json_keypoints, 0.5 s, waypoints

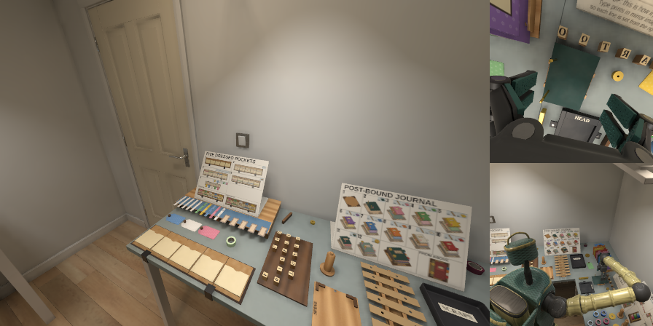R 668 -291 93, 2 1 -100, -76 -65 -2, 112. Base. Head 65 23. Camera 89 83 644, 39 83 -39, 90 -43 0
{"arm": {"points": [666.2, -292.0, 212.8, 718.3, -247.8, 94.2, 618.1, -333.5, 91.6]}, "base": [0.0, 0.0, 0.000], "head": [1.130, 0.396]}

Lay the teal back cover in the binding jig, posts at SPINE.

{"arm": {"points": [674.1, -287.4, 144.3, 726.1, -243.2, 25.6, 625.8, -328.9, 23.1]}, "base": [0.1, 0.0, 0.000]}
